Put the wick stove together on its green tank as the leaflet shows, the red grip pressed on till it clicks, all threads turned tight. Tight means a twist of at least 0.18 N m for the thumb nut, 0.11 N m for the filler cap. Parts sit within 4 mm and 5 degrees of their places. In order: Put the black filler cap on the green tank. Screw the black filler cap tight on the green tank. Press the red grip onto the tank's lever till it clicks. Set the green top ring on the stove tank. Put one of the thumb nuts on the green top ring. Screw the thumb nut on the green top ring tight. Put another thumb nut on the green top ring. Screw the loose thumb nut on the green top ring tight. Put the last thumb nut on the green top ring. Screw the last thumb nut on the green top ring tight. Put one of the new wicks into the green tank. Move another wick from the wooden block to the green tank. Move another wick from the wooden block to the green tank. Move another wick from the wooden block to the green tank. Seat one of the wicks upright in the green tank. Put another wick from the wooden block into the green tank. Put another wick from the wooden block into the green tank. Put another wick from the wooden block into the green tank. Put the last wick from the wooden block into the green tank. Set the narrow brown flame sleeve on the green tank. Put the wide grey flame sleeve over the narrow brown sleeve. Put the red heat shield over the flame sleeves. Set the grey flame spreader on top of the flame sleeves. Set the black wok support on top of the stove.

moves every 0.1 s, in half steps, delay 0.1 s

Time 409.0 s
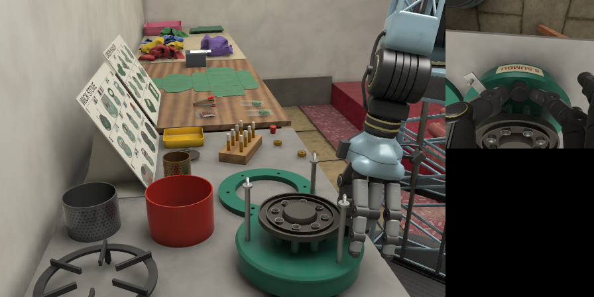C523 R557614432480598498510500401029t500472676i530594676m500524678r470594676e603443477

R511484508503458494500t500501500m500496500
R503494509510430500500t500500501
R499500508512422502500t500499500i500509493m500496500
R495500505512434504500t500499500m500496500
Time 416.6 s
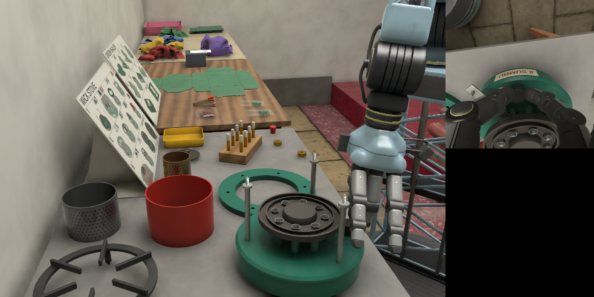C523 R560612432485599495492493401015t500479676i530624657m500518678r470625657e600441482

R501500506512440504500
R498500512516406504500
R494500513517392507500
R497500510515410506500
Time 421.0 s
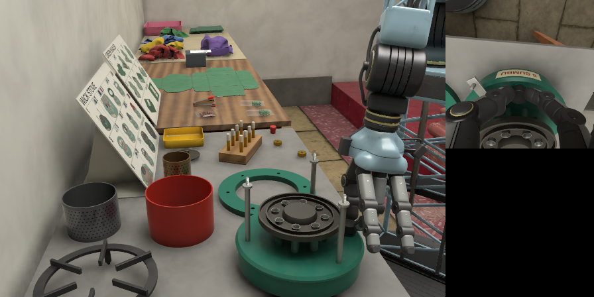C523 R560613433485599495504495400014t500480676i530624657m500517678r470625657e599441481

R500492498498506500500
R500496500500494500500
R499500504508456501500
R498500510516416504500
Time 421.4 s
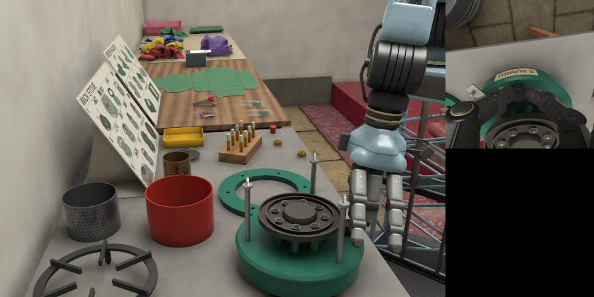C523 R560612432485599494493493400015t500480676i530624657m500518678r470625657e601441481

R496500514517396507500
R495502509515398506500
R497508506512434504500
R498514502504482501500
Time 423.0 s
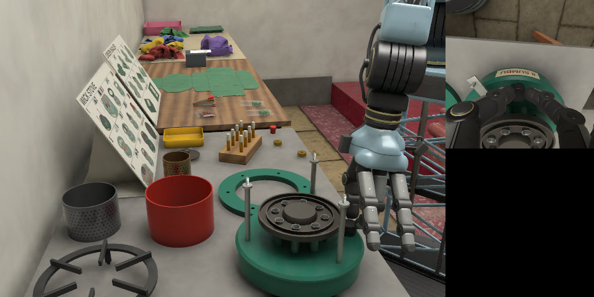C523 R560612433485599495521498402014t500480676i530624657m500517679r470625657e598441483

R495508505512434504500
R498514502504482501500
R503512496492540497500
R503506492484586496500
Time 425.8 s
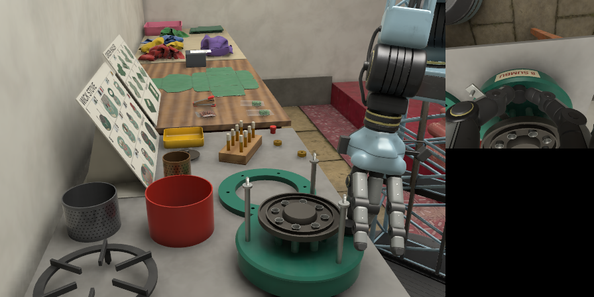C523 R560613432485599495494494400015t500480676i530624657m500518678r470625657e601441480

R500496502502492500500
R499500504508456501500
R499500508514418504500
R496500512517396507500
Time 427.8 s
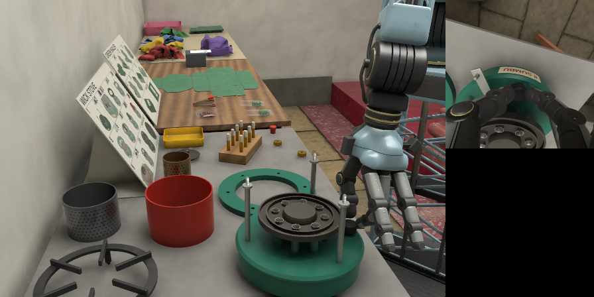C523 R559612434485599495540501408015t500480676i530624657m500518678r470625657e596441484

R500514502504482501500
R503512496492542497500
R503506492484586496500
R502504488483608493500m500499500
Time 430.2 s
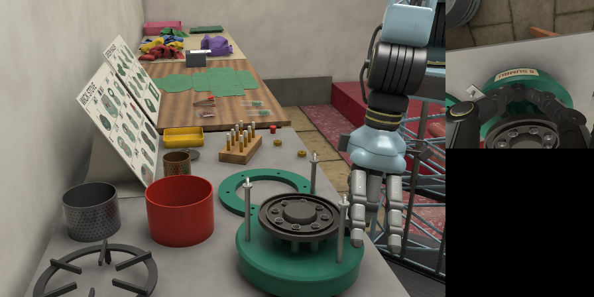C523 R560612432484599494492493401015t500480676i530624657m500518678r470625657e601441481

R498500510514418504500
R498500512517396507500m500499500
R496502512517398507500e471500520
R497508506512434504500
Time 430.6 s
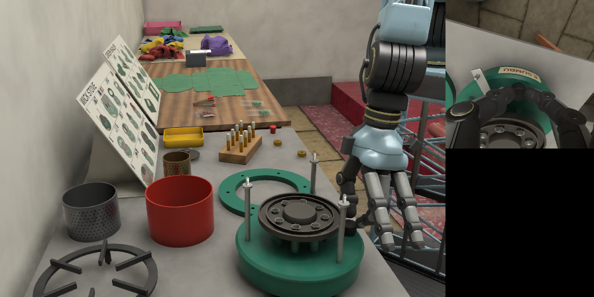C523 R560612434485599495540501408015t500480676i530624657m500518678r470625657e596441485

R498514502504482501500
R501512494492540497500
R503506492484584496500m500501500
R502504490483608493500
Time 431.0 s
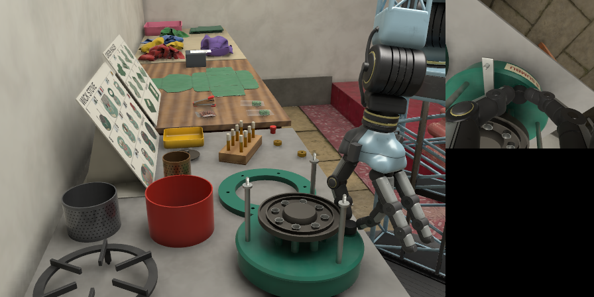C523 R559614434485599495556504418014t500480676i530624657m500517678r470625657e594441484

R502502488483606493500
R499496492488570496500
R499488496
hold
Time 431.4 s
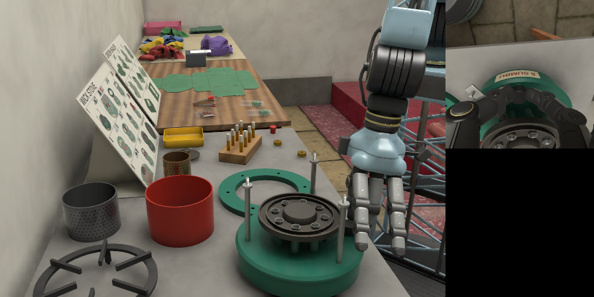C523 R560613433485599495494494400015t500480676i530624657m500518678r470625657e601441480

R500494500500494500500
R501500504508456503500
R499500508513418506500
R496502512517396507500
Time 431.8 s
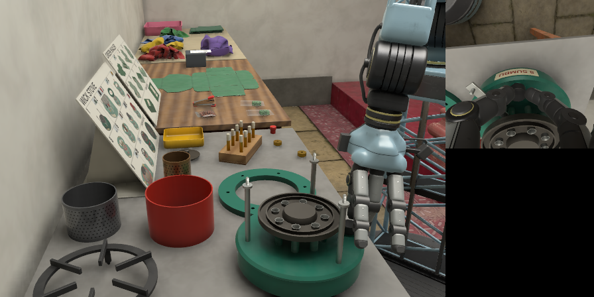C523 R560612432485599495504495400015t500480676i530624657m500518678r470625657e601441481

R494500511517398505500
R497500508512434504500
R498500502504474501500
hold
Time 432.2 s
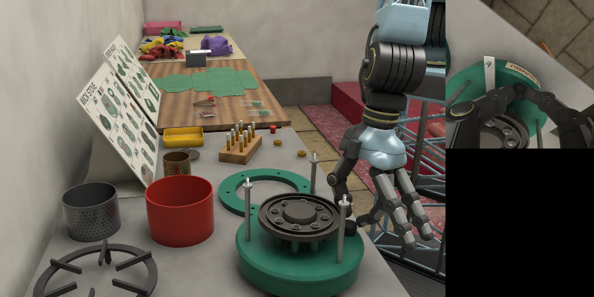C523 R559612434485599495562506421015t500480676i530624657m500518678r470625657e594441486

R500500500500502500500
hold
hold
R498508500
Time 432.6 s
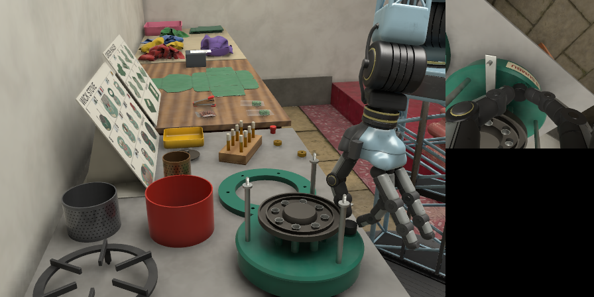C523 R559612434485599495565506424015t500480676i530624657m500518678r470625657e594441486

R498514500498508500500
R501512496492544497500
R503504492486584496500
R502504490483606493500m500500501
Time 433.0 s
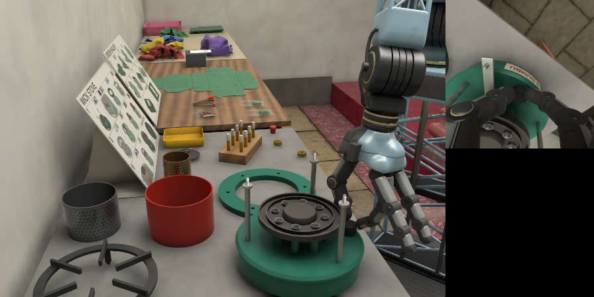C523 R559614434485599495556504417014t500480676i530624657m500518677r470625657e594441484

R502502488483604493500
R499496492488568496500
R501490494
R500490498
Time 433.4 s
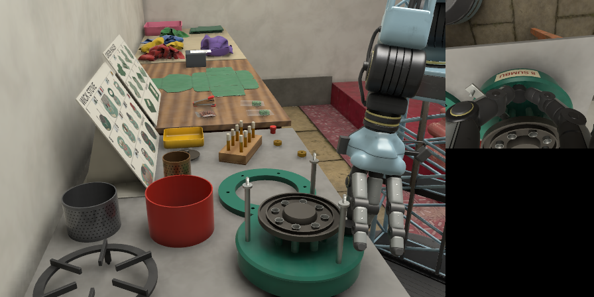C523 R559613433485599495494494400015t500480676i530624657m500518678r470625657e601442480

R500496502500492500500
R499500506508456503500
R499500508514418504500
R498500510517396507500
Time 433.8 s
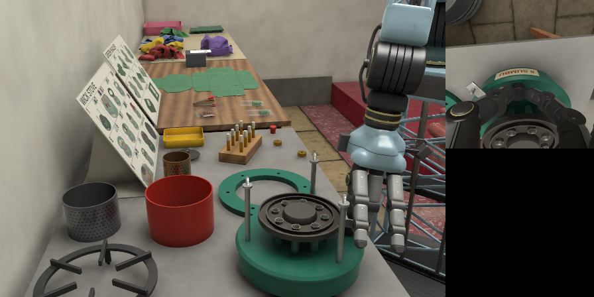C523 R559612433485599495504495400015t500480676i530624657m500518678r470625657e601441481

R496502512517398507500
R497508506512434504500
R498514502504482501500
R501512496492540497500
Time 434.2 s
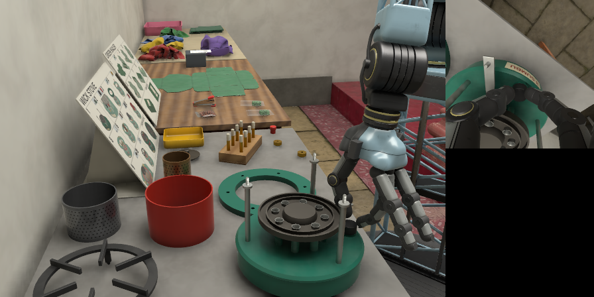C523 R559613434484599495564506423015t500480676i530624657m500518678r470625657e594441485

R505506493487586494500
R503504490483608493500
R502502488483606493500
R499496492488570496500
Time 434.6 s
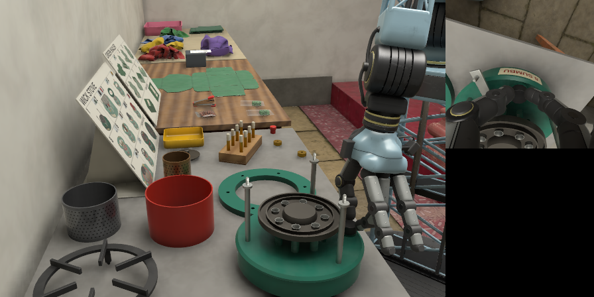C523 R559614433485599495522498403014t500480676i530624657m500517678r470625657e598442482

R499490496
hold
R500494500500492500500
R499500504508456503500
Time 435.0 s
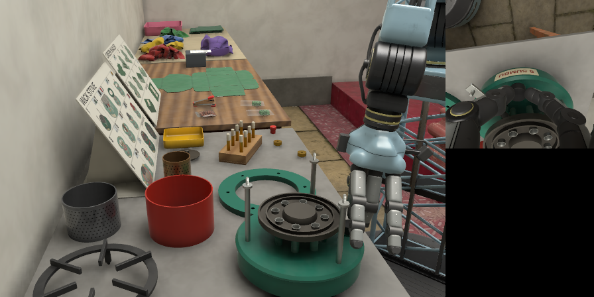C523 R559612432485599495492493401015t500480676i530624657m500518678r470625657e601441480

R498500510513418506500
R498500512517396507500
R496502512517398507500
R497508508512434504500
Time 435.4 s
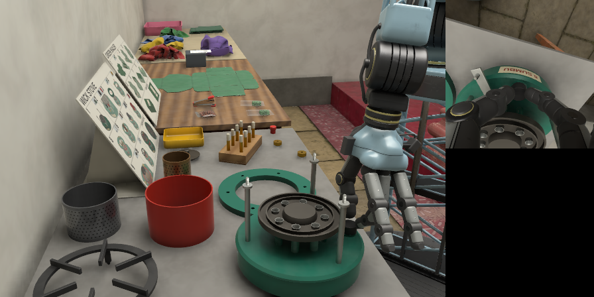C523 R559612434484599495540502408015t500480676i530624657m500518678r470625657e597441484

R500514502504482501500
R503512494492540497500
R503506492485586494500
R502504490483610493500
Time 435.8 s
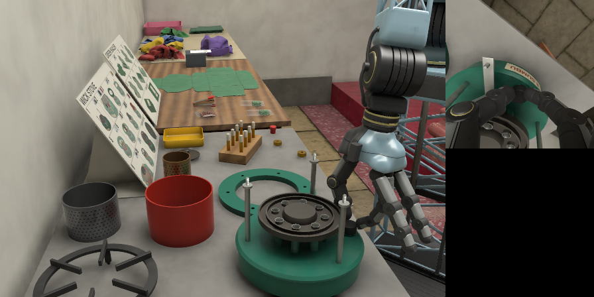C523 R559614434485599495557505418014t500480676i530624657m500516677r470625657e595441484

R498502488483606493500m500502501
R498496490488570496500
R497488495t500500499m500504501
R498490498t500496499m500507500
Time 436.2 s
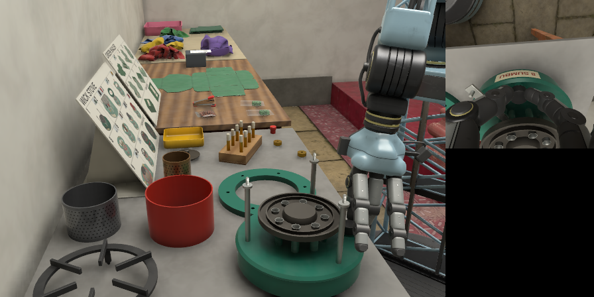C523 R560614433485599495495494400016t500479676i530624657m500517678r470625657e600442480

R498494500500494500500t500492499m500509500
R494500501508466503500t500491500m500508500
R489502504514438504500
R491504505512430504500
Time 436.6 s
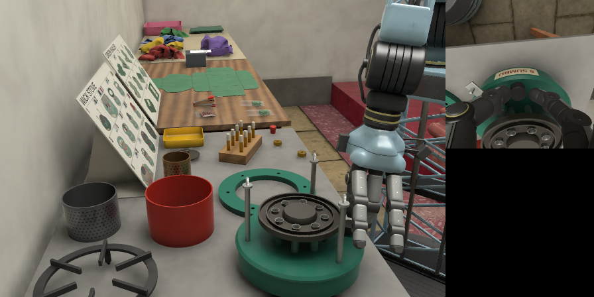C523 R559612432485599495502495400030t500473676i530624657m500526678r470625657e600441481

R493502505504438503500
R497500504500462500500
R500500500
hold
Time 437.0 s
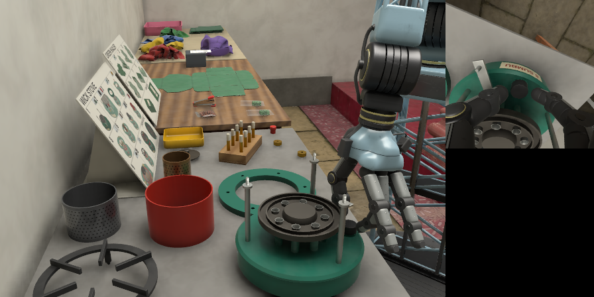C523 R558613433485599494541500409035t500470676i530624657m500528678r470625657e594441485

hold
R502506502500496502500
R502514502500492502500
R502516502
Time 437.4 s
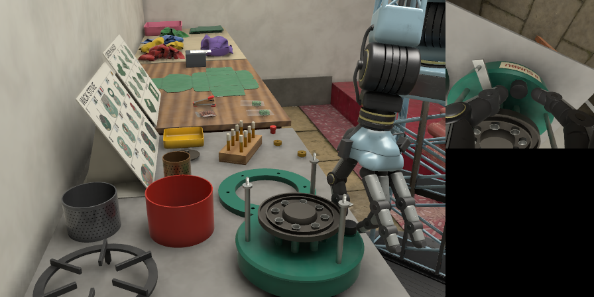C523 R558613433485599493544500410035t500470676i530624657m500528678r470625657e594441485

R498512502t500502500m500497500
R500508502t500505500m500494500
R500508500
Rt500504500m500495499
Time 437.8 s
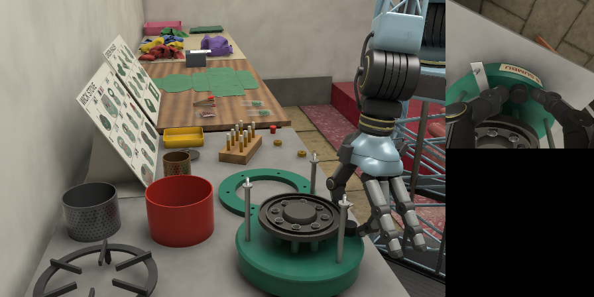C523 R558616433485599493546500411030t500472676i530624657m500526678r470625657e594443483

Rt500504499i500499500m500493498r500499501
Rt500512496i500496504m500480492r500495504
Rt500521492i500493506m500468485r500493506
Rt500522491i500492506m500467484r500493506
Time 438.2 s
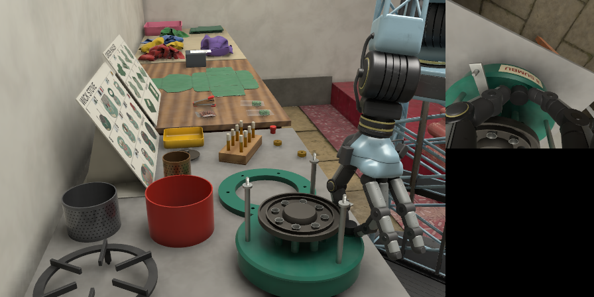C523 R558616433485599493546500411023t500475675i530622659m500521678r470622659e594443482

Rt500523491i500492506m500466484r500492506
Rt500521491i500492506m500468485r500492506
R496498497498508498500t500520492i500492505m500469486r500492506
R494498497498516498500i500492505m500470487r500492505
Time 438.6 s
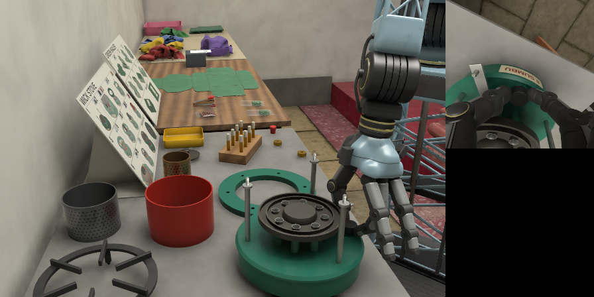C523 R558617433485599493546500411022t500476675i530612667m500520677r470613667e594443482

R494498497498522500500t500519493i500492505m500471487r500492505
R497498495500524500500i500492505
R497498495500526500500i500492505m500471487r500494503
R497498495500526500500
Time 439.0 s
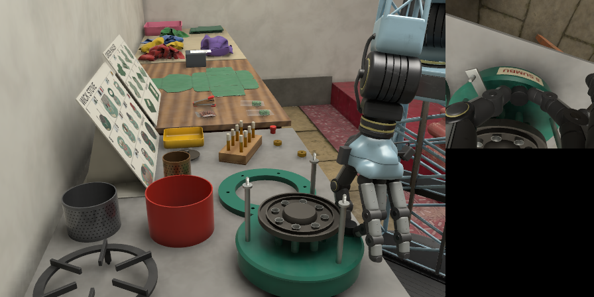C523 R558617433485599495532500405022t500476675i530602673m500521678r470605672e595444481

R497498495498526502500m500472488r500495502
R497498495498524502500t500518493i500499500r500495502
R494498497498520500500m500473488r500495502
R494498497500514500500i500499500r500496502
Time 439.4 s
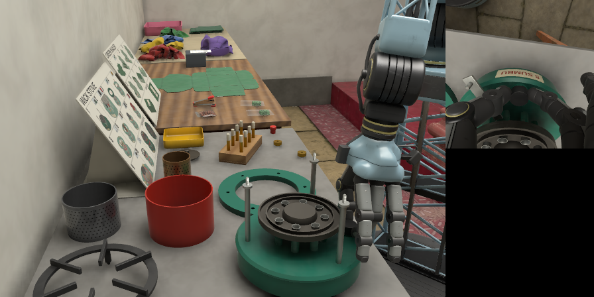C523 R558617433484599497516500401022t500476675i530598675m500521678r470598675e598444478

R494498497500510500500i500498501
R496498497500510500500
R500500500500500500500i500497501
hold
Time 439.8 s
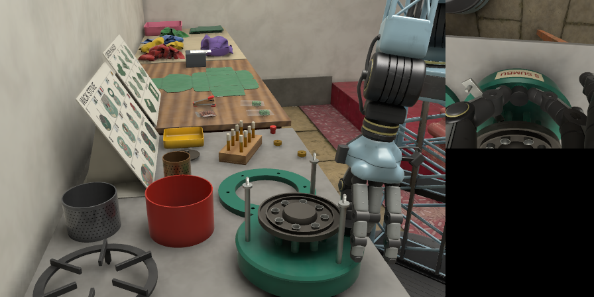C523 R558617433484599499509500400022t500476675i530596676m500521678r470595676e599444477

hold
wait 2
R498500500500506500500
R498500498500512500500
R498500498500510500500
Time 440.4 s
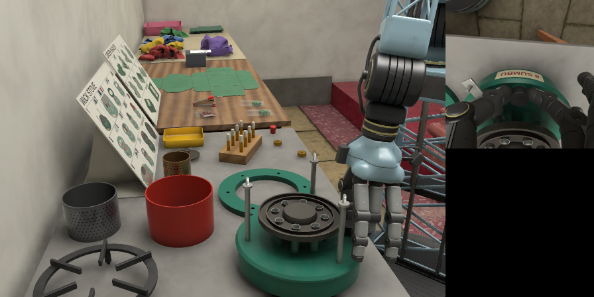C523 R558617433484599498510500401022t500476675i530594676m500521678r470595676e599444477

hold
hold
R498500500500498500500t500509497m500486495
R498500500500494500500t500499500m500499500
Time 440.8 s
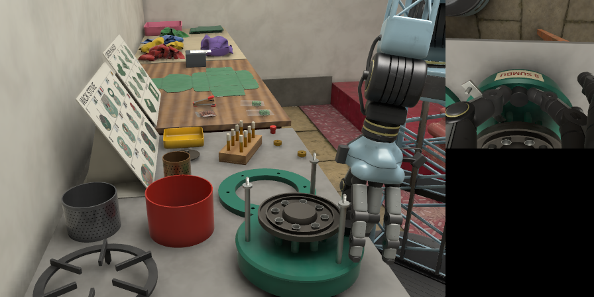C523 R558617433484599499507500400022t500476675i530594676m500520677r470595676e600445476

Rm500501500
R498500500498498500500
Rt500500499
Rt500499500m500501500
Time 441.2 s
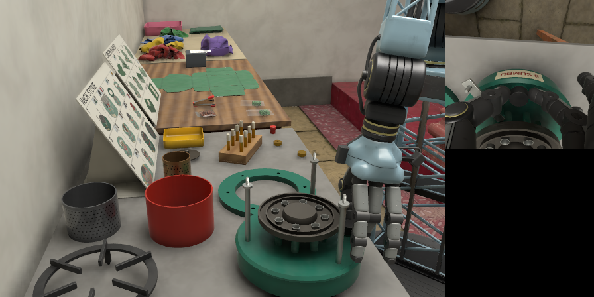C523 R558617433485599498510500400026t500474675i530594676m500522678r470595676e599444477

Rt500497500m500503500
Rt500497500
R500496502t500497500
R500484502t500499500i500506497m500502500r500505497
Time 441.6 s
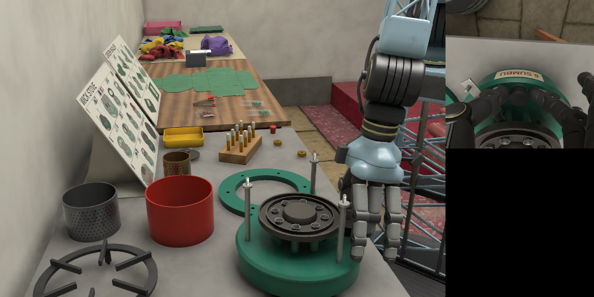C523 R558617433485599498510500400031t500471675i530594676m500525678r470595676e599444477

R500466500i500516491r500516491
R500446502i500517491m500502500r500517491
R499430506502502500500t500500501i500516490r500516490
R498422512500504500500i500514490r500514490
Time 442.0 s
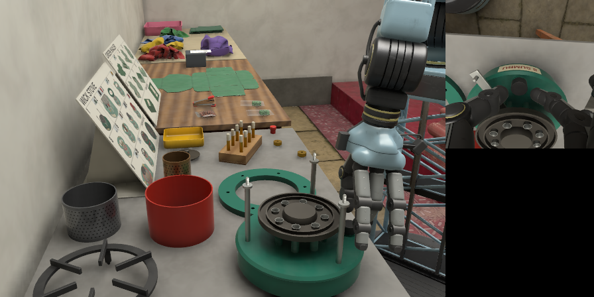C523 R558608433484599498510499400034t500470675i530610668m500527678r470610668e600440482

R497422518500506500500i500512491r500512491
R494428527500508498500i500509493r500509493
R493436535500510498500
R493446545500512498500i500502498
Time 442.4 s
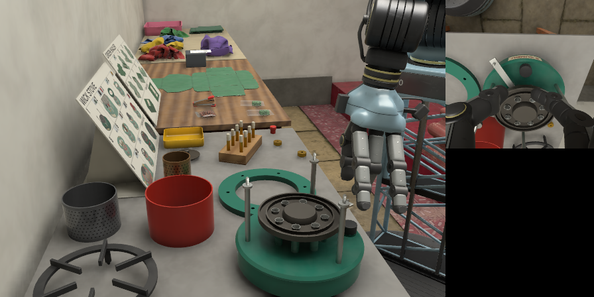C523 R557595436484599498506499400034t500470676i530623659m500527678r470623658e605431494

R494452554500516498500r500501499
R492460564500518498500r500502498
R489468573500520498500
R487478583501522496500
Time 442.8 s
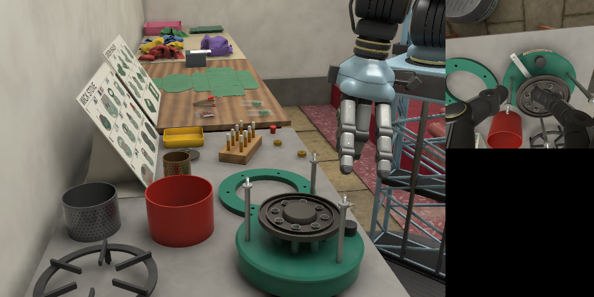C523 R556583449485599499494498400034t500470676i530624657m500527678r470623659e609425506

R488486591501526496500
R487494599501528496500
R485502609500530498500
R484512617500532498500
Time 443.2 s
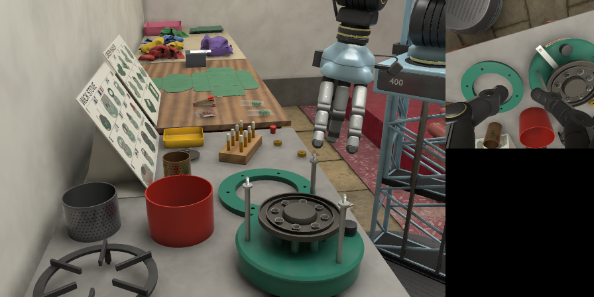C523 R553581468488599501475498403034t500470676i530625657m500527678r470623659e613421517

R483518623499534496500
R483524627499534496500
R484530631498534498500
R484534631498534498500
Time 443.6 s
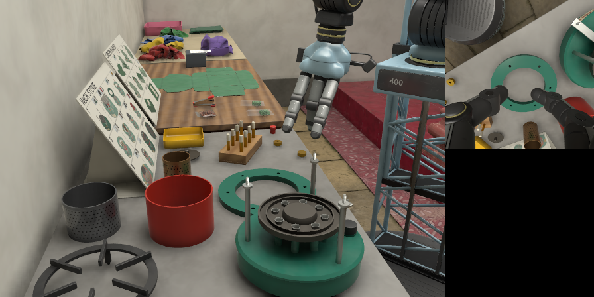C523 R550585494491600502453497412034t500470676i530625657m500527678r470623659e612419525

R484534629498536498500
R483532625500534498500
R486530617500532498500
R487528613498530498500e461510518
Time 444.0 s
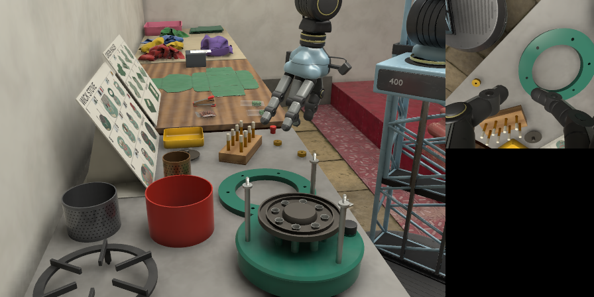C523 R547592520493600502433497426034t500470676i530625657m500527678r470623659e606420530

R487530611498530498500e458512512
R489530614498530500500e454516509
R488532620500532500500e445520514
R486532629500534500500e436524521
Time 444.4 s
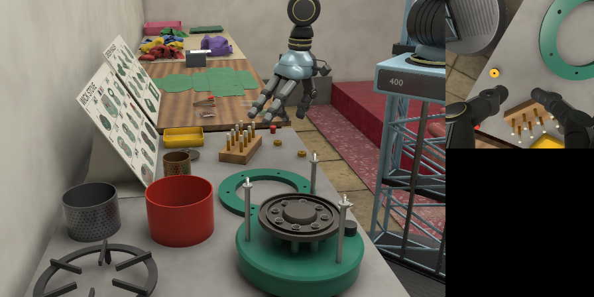C523 R544598543495600501418496443034t500470676i530625657m500527678r470623659e597423535

R486534633498536498500e429530526
R486536629498536500500e427534527
R488534622498534500500e428538523
R490530618498532500500e431538530
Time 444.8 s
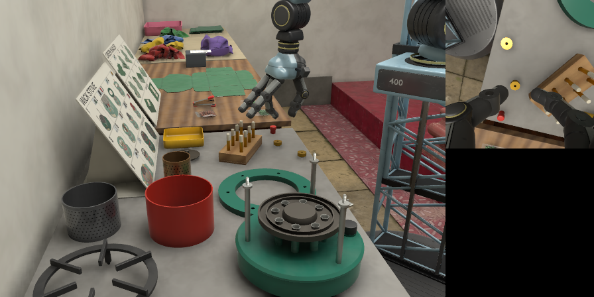C523 R542604567496600500407496462034t500470676i530625657m500527678r470623659e583428541

R488530618498530500500e438538549
R488532618498530502500e443538566
R490534606498528502500e449538569
R493538588500524502500e454538566
